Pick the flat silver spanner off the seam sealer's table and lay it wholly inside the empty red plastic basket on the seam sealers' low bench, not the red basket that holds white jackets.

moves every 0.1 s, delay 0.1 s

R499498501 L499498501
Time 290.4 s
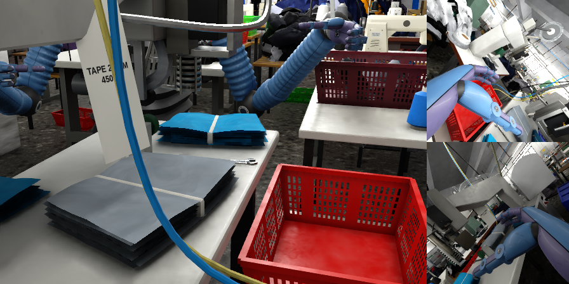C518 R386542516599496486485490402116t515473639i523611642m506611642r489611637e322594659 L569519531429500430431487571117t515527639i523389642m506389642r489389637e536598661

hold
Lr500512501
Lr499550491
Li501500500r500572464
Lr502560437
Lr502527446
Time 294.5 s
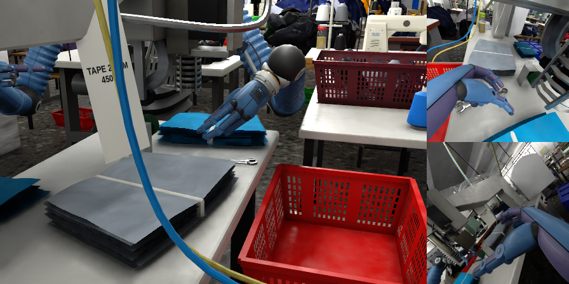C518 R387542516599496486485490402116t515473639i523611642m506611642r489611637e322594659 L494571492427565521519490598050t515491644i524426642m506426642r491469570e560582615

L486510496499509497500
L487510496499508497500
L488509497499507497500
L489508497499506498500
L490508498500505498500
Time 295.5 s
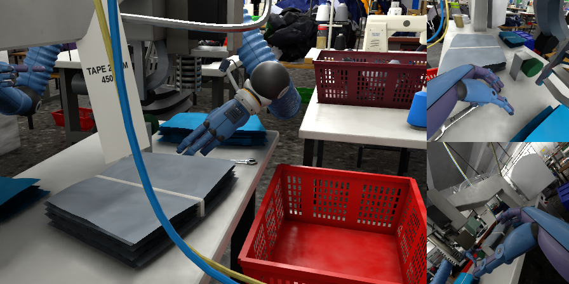C518 R387542516599496486485490402116t515473639i523611642m506611642r489611637e322594659 L485581489437570533537490593049t515491644i524426642m506428640r491469570e557580606

Lm500497502
hold
L498502501m500495503
Lm499495503
L499501502m499494503
L501500505501497500500m499493503
L504499508501494500500m499492503
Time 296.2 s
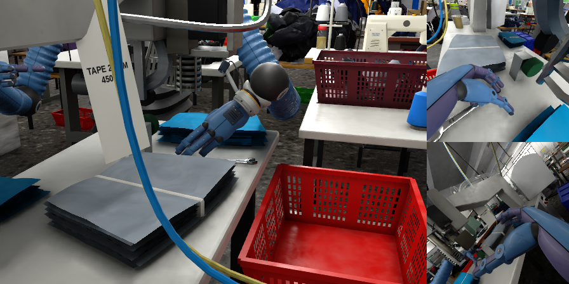C518 R387542516599496486485490402116t515473639i523611642m506611642r489611637e322594659 L485581489437570532537491592049t515491644i524426642m507429641r491469570e557581606

L507499510501493499500
L508500510501493499500m498496501
L509500508501493500500m498499500
L510501506501494500500m497502500
L511501505501494500500m498503500
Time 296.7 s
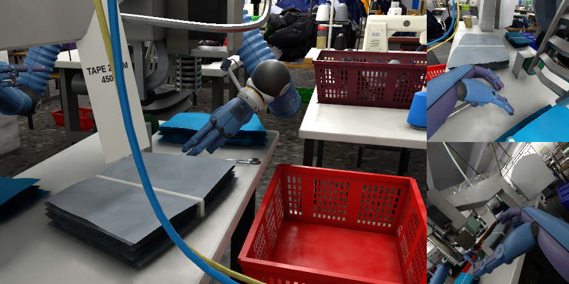C518 R387542516599496486485490402116t515473639i523611642m506611642r489611637e322594659 L489581492433570525526491596053t515491644i524426642m507421643r491469570e559582614

R499498501 L511501504501494500500m498504500e499503510
L511501503501495500500e499503509
L511501503501495499500m498503500e501502507
L511500502502495499500e502501506
L511500501502495500500m498502500
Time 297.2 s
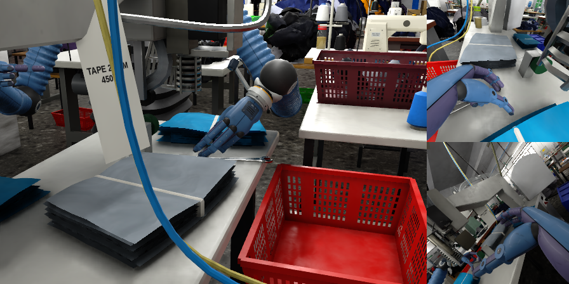C518 R386542516599496486485490402116t515473639i523611642m506611642r489611637e322594659 L495581493432571518517491598051t515491644i524426642m506426643r491469570e560583619

L511501501501496500500
L512501501501496500500
L512500501501496499500m499499500
L511500500501496499500
Lm499498500
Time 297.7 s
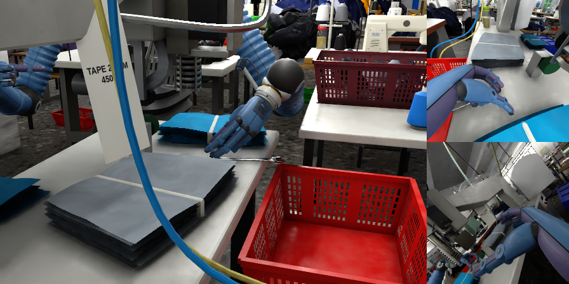C518 R386542516599496486485490402116t515473639i523611642m506611642r489611637e322594659 L500581492431571514510491599049t515491644i524426642m506428642r491469570e561583622

hold
L500500501m499497501
hold
Lm499496501
L502496501502498501500t500496500i500503500m500502501
L505490501503495502500t500495500i500504500m500504501
L510485502505492503500t500495500i500504500
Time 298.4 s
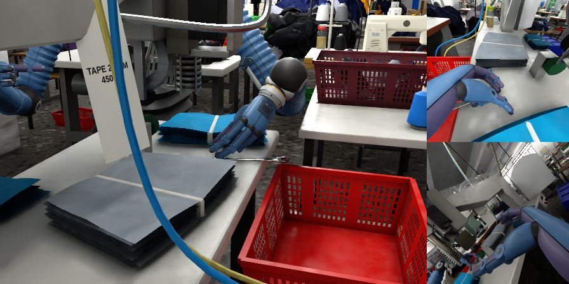C518 R387542516599496486485490402116t515473639i523611642m506611642r489611637e322594659 L502580492429569512506489599043t515487644i524429642m506429642r491469570e561583622

L516483503506489504500t500496500i500504500m500504500
L523485503508486505500t500496500i500501500m500502499
L528489503509484505500t500491501i500504499m500505498r500499497
R500499501 L530492502509484505500t500501500i500502500m500501500r501500500
L531495503508484506500r500500501
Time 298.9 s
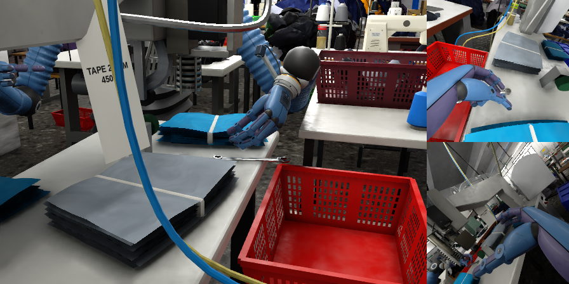C518 R386542516599496486485490402116t515473639i523611642m506611642r489611637e322594659 L514573492421562503483474595029t515479645i524434641m506435641r491468569e563583626

L531497503508484506500
L531498503509484505500
L530498502509484505500
L529500503509483505500
L526500503509483506500
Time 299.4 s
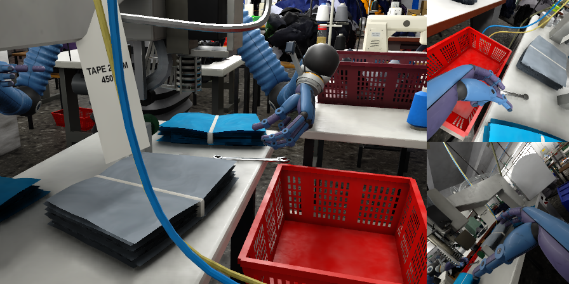C518 R387542516599496486485490402116t515473639i523611642m506611642r489611637e322594659 L531573492417554488460457581035t515483644i524434642m506434642r491469571e563584631

L523500503509484506500e493505504
L521500503508484505500
L519501502508484505500
L516502503509484505500
L513502503509484506500
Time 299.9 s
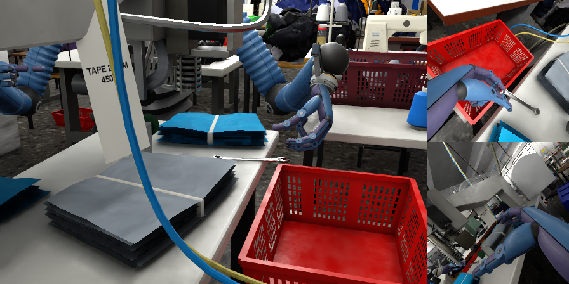C518 R387542516599496486485490402116t515473639i523611642m506611642r489611637e322594659 L542574492417549471445441559035t515484644i524434642m506434642r491469571e560586633

L511502502509484505500
L509503502509484505500
L507503502509484505500
L505504503508484506500
L503504502508484506500
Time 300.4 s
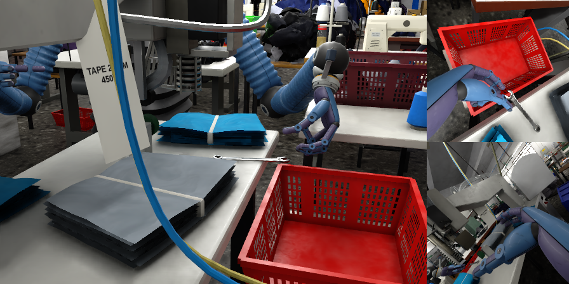C518 R387542516599496486485490402116t515473639i523611642m506611642r489611637e322594659 L547577492423546455439427530035t515484644i524434642m506434642r491469571e555589633

L501504502509484505500
L500504502509484505500
L498504502509484506500
L497504502509484506500
L496504501509484505500
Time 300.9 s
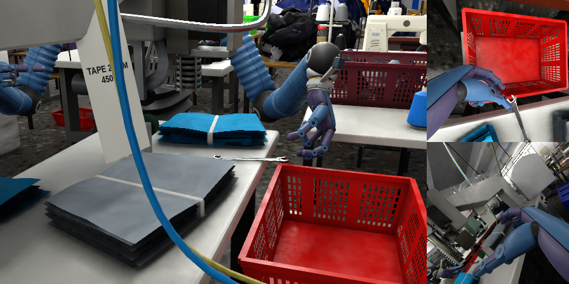C518 R387542516599496486485490402116t515473639i523611642m506611642r489611637e322594659 L548580491434547442442418500035t515484644i524434642m506434642r491469571e548592630

L496504501509484505500
L496505501509483505500
L495505501509483506500
L494504500509484506500
L494504499508485505500
